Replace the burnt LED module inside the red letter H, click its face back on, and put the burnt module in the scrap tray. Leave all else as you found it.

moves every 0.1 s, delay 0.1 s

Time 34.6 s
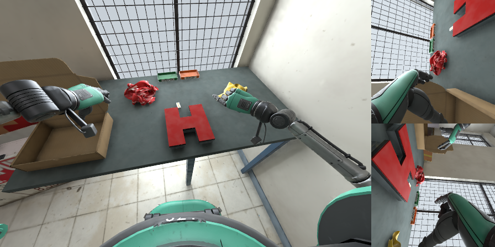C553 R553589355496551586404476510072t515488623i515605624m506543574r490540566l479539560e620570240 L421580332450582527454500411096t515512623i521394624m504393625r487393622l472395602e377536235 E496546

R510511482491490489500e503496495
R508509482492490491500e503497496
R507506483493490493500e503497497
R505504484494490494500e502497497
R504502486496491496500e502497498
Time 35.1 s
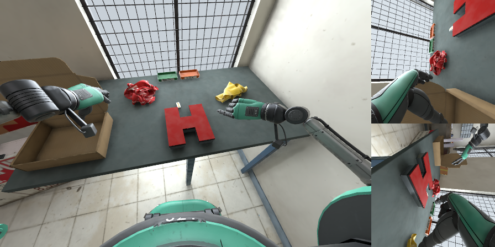C553 R558595345492565575400495495072t515488623i515605624m506543574r490540566l479539560e621568237 L421579332450582527454500411096t515512623i521394624m504393625r487393622l472395602e377535235 E496546

R503502488497493497500e502497498
R502501490497494497500e501498499
R502500493498496498500
R501500496499498499500
R500500498499499500500
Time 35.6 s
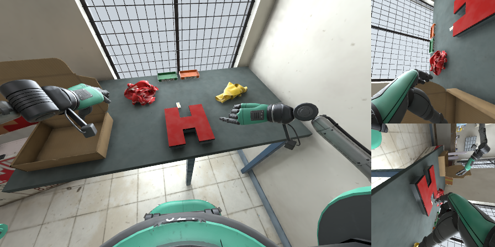C553 R559597339487570570402500482072t515488623i515605624m506543574r490540566l479539560e622567236 L421580332450582527454501411096t515512623i521394624m504393625r487393622l472395602e377536235 E496546

hold
hold
hold
R495505493t500505501i500494502 L512501500498503499500t500496501i500504501m500505500r500505500l501504502
R489510486501500500500 L525503500496507497500i500502501m500502500
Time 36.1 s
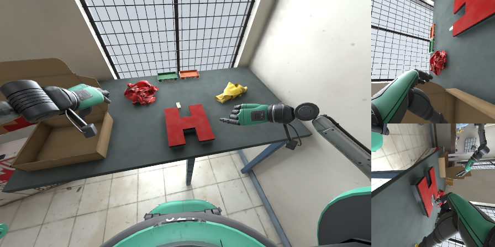C553 R559597338486571569402500481071t515488623i515605624m506543574r490540566l479539560e622566236 L422580332450582526454500411096t515512623i521394624m504394625r487393622l472395602e377536235 E496546

R484513481t500504501 L537505500495510496500t500499500m500502500r500501500l500501500
R482515478501500500500t500504501i500496501 L545507501493512495500t500499500i500502500m500502500r500501500l500501501
R481516477502500500500t500508502i500492502m500500498r500501498l500500498 L551508501492513494500l500500501
R482515478t500503500i500499500m501500500r501500500l501500500 L552508501492513494500
R486512482501500501500t500506501i500496501m500500499r500500499l500500499 L552507501493514494500
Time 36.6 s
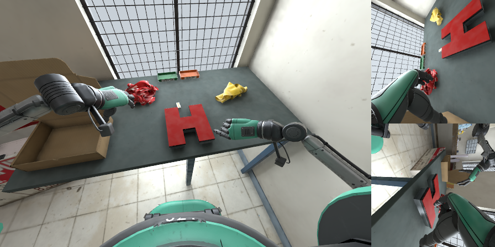C553 R550605327487569571402501481057t515497625i515595627m506543573r490540565l478539559e620569228 L445584332463589525436495423095t515508624i521399625m504398625r487398622l472399604e382548247 E496546

R489509487t500510501i500491501m500500497r500500497l500501498 L552507501493514494500
R494505493t500516501i500486501l501500497 L552508501492514494500
R498501498t500512501i500490501m500500497r500500497l501501497 L552508502492514494500
Rt500487498i500514497m500500503r500500502l500499502 L552508502492513494500
Rr500500502 L552508501492513494500e530511528
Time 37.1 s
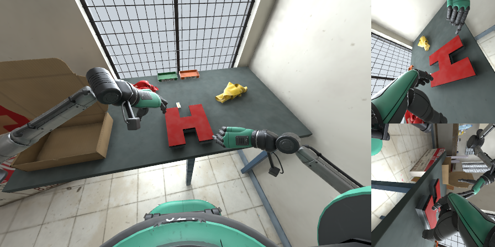C553 R546608322486568572402500481036t515512627i515582628m506543570r490540562l479540556e619570224 L475588333479596519418493444094t515508624i521399625m504398625r487398622l473401605e396560264 E496546

L552508501493514494500e531509527
Rr500500502l500500502 L552508502493514493500
Ri500501500 L552508502492513493500
L551509502493513494500
L547511502494512495500
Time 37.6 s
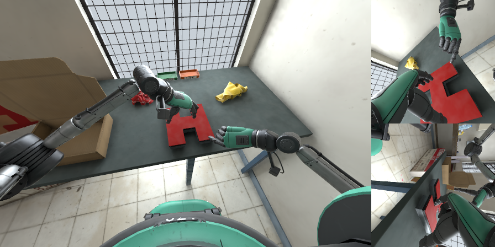C553 R546608322486568572402500481062t515494624i515600625m506543574r490540566l478539560e619570224 L504593333493600507406496467094t515508624i521399625m504398625r487398622l473401605e414566279 E496546

L542514502495509495500
L535518503496506496500
L527522503498504498500
L520521503
L513518502
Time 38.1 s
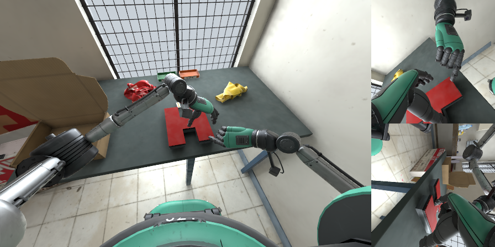C553 R546608322486568572402500481062t515494624i515600625m506543574r490540566l478539560e619570224 L524603334499600500402499481094t515508624i521399625m504398625r487398622l473401605e432569285 E496546

L506511501
hold
hold
L500499500
R499501499 L500501500
R492506494503500500500 L499507500
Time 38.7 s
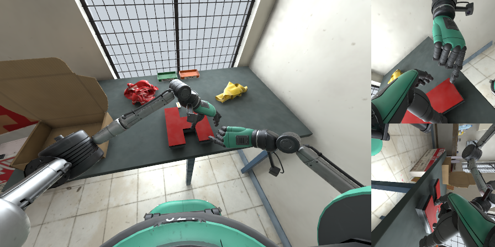C553 R546608322486568572402500481062t515494624i515600625m506543574r490540566l478539560e619570224 L527607335500600500402500481094t515508624i521399625m504398625r487398622l473401605e435570285 E496546

R483512487506500501500 L498514499500500499500
R475519484509500502500 L498515499
R471523485510500502500 L499513500
R476523494510500502500e483515490 L500512500
R484520504509500502500t500503500i500497500e487513499 L500510500
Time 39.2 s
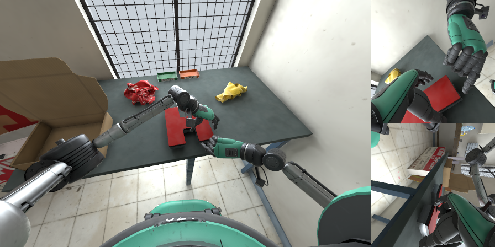C553 R536616317485559579402500481062t515494624i515600625m506543574r490540566l478539560e613574217 L526613335501600500402501481094t515508624i521399625m504398625r487398622l473401605e435573283 E496546

R490514511t500508501i500492501l501500499e492511508 L500506500
R494507513502499501500t500502500i500498500l501500500e494509511 L500502500
R497502514t500508501i500493501l500500499e495508511
R497501513t500500499i500500499l500501500e496507511 Lt500495500i500504500m500503500r500502500l500503501
R498501508t500503499i500498499 L500500500t500493500i500506500m500505500r500504500l500505502
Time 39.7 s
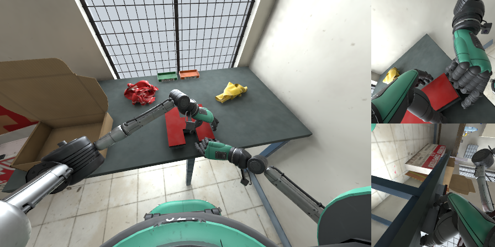C553 R530622322483551584402500480054t515500625i515594626m506543574r490540566l479539559e608581220 L526616335500600500402501481094t515508624i521399625m504398625r487398622l473401605e435574282 E496546

R500501502t500502499i500499499 L500500500t500494500i500506500m500505500l500505502
Rt500505500i500495500 Lt500494500i500506500m500505500r500504500l499506502
Rt500506500i500494500l500499500 Lt500493500i500506500m500505500r500504500l499506501
R500500500t500506500i500494500 L500500500t500493500i501506500m500505500r500504500l499503500
Rt500505500i500494500 Lt500494500i501500500m500505500r500504500
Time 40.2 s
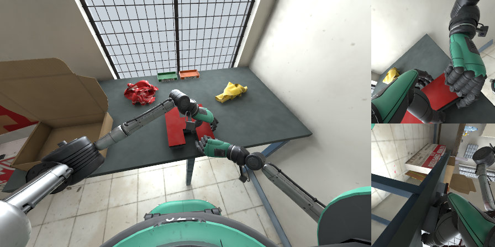C553 R530623324483551584402500480045t515506624i515588625m506543574r490540566l479539559e608582222 L526616335501600500402501481077t515498624i520408625m504406625r487404622l473415610e435574282 E496546

Rt500501500i500498500 Lt500494500m500505500r500504500l499497498
Rt500519499i501480499m500500499r500500499l501501499 Lt500499500i500502500m500500501r500504500l499496498
Rt502538493i503463492m500500497r500500497l501500497 Lt501481499i499513500m500505500r500508500l499496498
Rt504550485i506451484l501500497 Lt502462494i499522499m500511499r500506500l499496498
Rm500500497r500500497l501500497 Lt504449486i499529498m500516498r500506500
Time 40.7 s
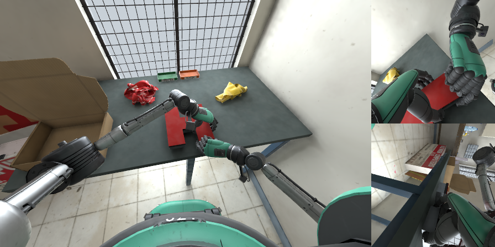C553 R530623324483552584402500480039t515509624i515584625m506544573r490540565l479539558e608582222 L526616335501600500402501481070t515494624i521409625m504409626r487409622l473417611e435574282 E496546

Rt505550484i507451483m500500497r500500497l501500497 Lr501506500
Rm500500497 Lt504449485i500530497m500516498l499498498
Ri507449483m500500497r500500497l500500498
hold
R499500499500500500500m500500497r500501497l500501498 Lt504449484
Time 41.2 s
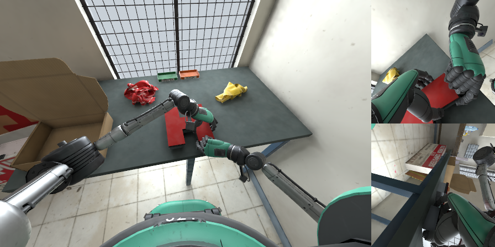C553 R530623324483551584402500480038t515512624i515586625m506544568r490540560l479539554e608582222 L526616335500600500402500481067t515492625i521410625m504410625r488410622l473416610e435574282 E496546

hold
Rt504547484i506448482m500500497
Rm500501498r499501499l500501499
L501498500
R499501500 L501495500
Rm500501499r500501499l500501499 L501493500
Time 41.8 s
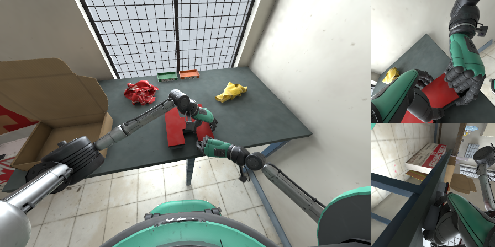C553 R530623324484551584402501481038t515512624i515586624m506544563r490541557l479541552e607582221 L526616335500600500402500481067t515492625i521410625m504410625r488410622l472415609e435574282 E496546

L501491500
L501490499
L501493499
L501495500
hold
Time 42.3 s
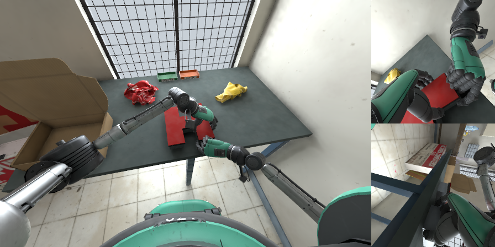C553 R530623324484551584402501481038t515513624i514587624m506545563r490542556l478542551e607582222 L526614335501600500402501481067t515492625i521410625m504410625r488410622l472415609e435573283 E496546

R499501499
hold
Rt503536491i505458491r500501500
R499499499t501513499i501485500
Rt500499500i500501500r500499500
R499499500i499502500r500499500
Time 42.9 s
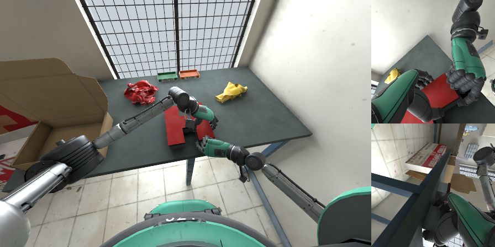C553 R530623324483551584402500480040t515511625i515586625m506545563r490542556l478542551e607582221 L526613335501600500402501481067t515492625i521410625m504410625r488410622l472415609e435573283 E496546

Rt499500500i500503500
Rt500499500i500502500
R500500500t500495500i500505500m500499502r500500502l500499501
Rt500488499i500509500m500499505r500499506l500499503
R500500498t500486500i500512500m500500506l500499503
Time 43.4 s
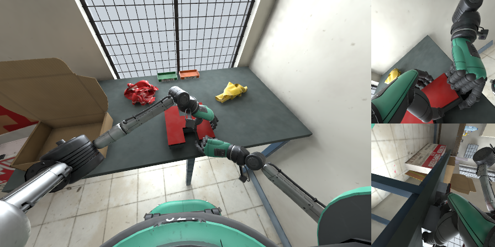C553 R530623324483551584402500480047t515506624i515592625m506545564r490541557l478541551e608582222 L526613335501600500402501481067t515492625i521410625m504410625r488410622l472415609e435573283 E496546

R502498489t500490500i500508500m500500506r499499506l501498506
R505494481499500500500t500496500i500501500m500500506r499501508l500499504 L500497499
R511488482495500500500i500497501m500499505r500501505l500500503 L500489499
R518482489491500499500t500501500i500497500r500500502l500500502 L497480499500499501500
R523478502487502499500e512488504 L483479497
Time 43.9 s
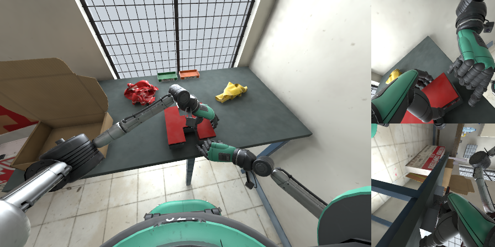C553 R533619317483556581402499480062t515495624i515600625m506544573r490541567l478540557e611577218 L526610335501600500402501481067t516491625i521410625m504410625r488410622l472415609e435572283 E496546

R523477512484504500500t500503500i500498500m500500501l501499502 L468484494
R516480518484506502500t500508500i500494500 L457492491
R509484521485508504500t500512500i500488500 L452498490
R504487522485510506500t500512500i500488500 L450500490
R502488521486511507500t500512500i500489500 L450501490e461493478
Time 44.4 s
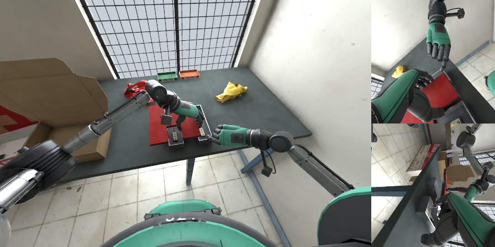C553 R542609324488576564401491492046t515505624i515589625m506544574r490540566l479539560e616574225 L506604330501600500402501480067t516491625i521410625m504410625r488410622l472415609e420571278 E496546

R502488521487511507500t500511500i500488500 L451501490
R502488521487511507500t500503500i501496500 L451501490
R501489521487511507500t501518497i502482497m500500498r500501498l500501498 L451501490t502450484m501517497r499507500
R502489521487511507500t500501500i500496500m500499500r500500499l500501500 L451502490
R502489521487510507500t499501500m500500501 L455508491
